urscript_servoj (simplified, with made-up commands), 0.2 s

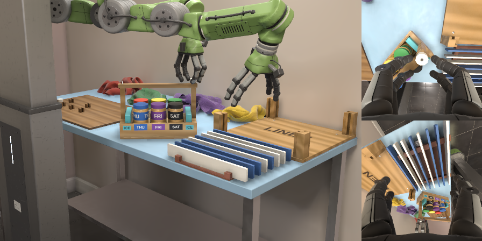R joints 70 15 61 23 128 154 -113, 291 -607 223, 11 33 -94, -95 31 0, 126, tips 18 -74 147, 18 74 147, -18 74 147, -18 -74 147. L joints -52 24 47 30 135 126 -82, 415 -238 211, 0 0 -100, 0 -100 0, 37, tips 19 26 147, 18 -27 147, -18 -26 146, -18 26 147. Torso joints 846. Base. Camera -818 -1402 532, 69 67 -27, 70 -71 0
right: servoj([1.2159, 0.2633, 1.0681, 0.4098, 2.2388, 2.6949, -1.9708])
right: rq_move(0)
right: set_thumb([0.018, -0.074, 0.147])
right: set_index([0.018, 0.074, 0.147])
right: set_middle([-0.018, 0.074, 0.147])
right: set_ring([-0.018, -0.074, 0.147])
left: servoj([-0.9128, 0.4266, 0.8201, 0.5220, 2.3649, 2.2066, -1.4337])
left: rq_move(181)
left: set_thumb([0.019, 0.026, 0.147])
left: set_index([0.018, -0.027, 0.147])
left: set_middle([-0.018, -0.026, 0.146])
left: set_ring([-0.018, 0.026, 0.147])
set_torso([0.846])
set_base([0.000, 0.000, 0.0000])

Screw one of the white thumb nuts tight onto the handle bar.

left: servoj([-0.9191, 0.4796, 0.7196, 0.5837, 2.3511, 2.2293, -0.9791])
left: set_ring([-0.018, 0.027, 0.147])
set_base([0.000, 0.000, 0.0001])
